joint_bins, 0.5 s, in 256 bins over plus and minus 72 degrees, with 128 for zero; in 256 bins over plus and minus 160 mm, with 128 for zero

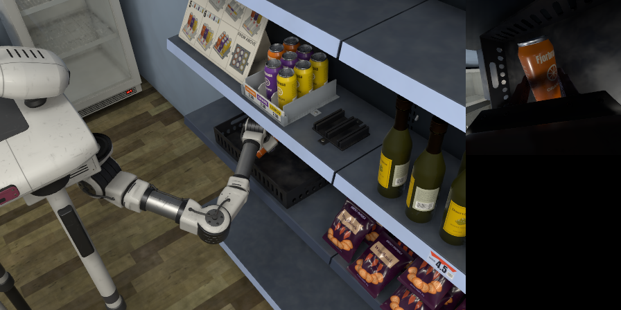R joints 61 73 -82 103 -101 66 37, 828 8 69, 41 42 -81, 12 -91 -41, 52. Torso joints 494. Base. Camera 90 -1113 1259, 35 65 -68, 83 -55 -11

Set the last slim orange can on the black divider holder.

161 116 128 166 100 106 127 98 128 128 128 128
